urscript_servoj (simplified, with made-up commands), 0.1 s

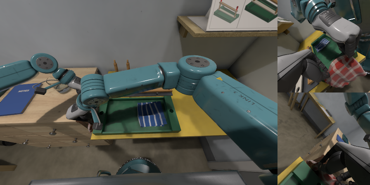R joints 96 -9 -93 95 69 -54 14, 349 214 86, 10 0 -99, -5 100 0, 0, tips 14 37 125, 17 52 126, 6 45 63. L joints 92 62 -86 107 116 -66 -51, 443 214 86, -11 0 -99, 0 100 0, 0, tips 15 -36 124, 17 -51 126, 6 -45 63. Torso joints 211. Base. Head -2 52. Camera 185 -2 477, 62 -2 -79, -4 -100 0
right: servoj([1.6691, -0.1511, -1.6211, 1.6615, 1.2006, -0.9436, 0.2480])
right: rq_move(255)
right: set_thumb([0.014, 0.037, 0.125])
right: set_index([0.017, 0.052, 0.126])
right: set_middle([0.006, 0.045, 0.063])
left: servoj([1.6013, 1.0806, -1.4975, 1.8636, 2.0221, -1.1462, -0.8940])
left: rq_move(255)
left: set_thumb([0.015, -0.036, 0.124])
left: set_index([0.017, -0.051, 0.126])
left: set_middle([0.006, -0.045, 0.063])
set_torso([0.211])
set_base([0.000, 0.000, 0.0000])
set_head([-0.0355, 0.9075])

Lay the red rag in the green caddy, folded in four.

right: servoj([1.6087, -0.0179, -1.6013, 1.8143, 1.1377, -0.9874, 0.2552])
right: set_thumb([0.016, 0.050, 0.120])
right: set_index([0.019, 0.038, 0.120])
left: servoj([1.5973, 0.9904, -1.5207, 1.8910, 1.9571, -1.0746, -0.7865])
left: set_thumb([0.016, -0.048, 0.121])
left: set_index([0.018, -0.039, 0.121])
left: set_middle([0.007, -0.045, 0.063])
set_base([0.000, 0.000, 0.0001])
set_head([-0.0347, 0.9057])
